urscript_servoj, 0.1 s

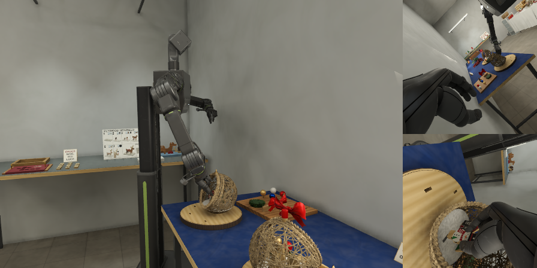R joints 35 81 -99 67 -6 55 -21, 286 -500 113, 57 12 -81, -38 91 -13, 6, tips 12 27 104, 13 54 105, 5 37 53, -9 36 47, -18 35 43. L joints 94 125 -114 126 -39 62 87, 242 331 366, 14 -39 -91, -31 85 -42, 22, tips 12 -22 104, 20 -56 106, 5 -57 105, -8 -34 56, -18 -33 50. Torso joints 911. Base. Camera 372 -1632 473, -10 99 -10, 99 10 -2
servoj([0.6033, 1.4085, -1.7328, 1.1726, -0.1071, 0.9548, -0.3589]) # right
rq_move(235) # right
set_thumb([0.012, 0.027, 0.104]) # right
set_index([0.013, 0.054, 0.105]) # right
set_middle([0.005, 0.037, 0.053]) # right
set_ring([-0.009, 0.036, 0.047]) # right
set_little([-0.018, 0.035, 0.043]) # right
servoj([1.6461, 2.1798, -1.9922, 2.1993, -0.6777, 1.0907, 1.5237]) # left
rq_move(186) # left
set_thumb([0.012, -0.022, 0.104]) # left
set_index([0.020, -0.056, 0.106]) # left
set_middle([0.005, -0.057, 0.105]) # left
set_ring([-0.008, -0.034, 0.056]) # left
set_little([-0.018, -0.033, 0.050]) # left
set_torso([0.911])
set_base([0.000, 0.000, 0.0000])

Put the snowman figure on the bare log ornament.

servoj([0.6022, 1.3421, -1.7278, 1.0695, -0.0831, 1.0272, -0.3207]) # right
rq_move(255) # right
set_thumb([0.013, 0.036, 0.101]) # right
set_index([0.014, 0.045, 0.102]) # right
set_ring([-0.009, 0.036, 0.046]) # right
rq_move(185) # left
set_index([0.020, -0.057, 0.106]) # left
set_ring([-0.008, -0.034, 0.055]) # left
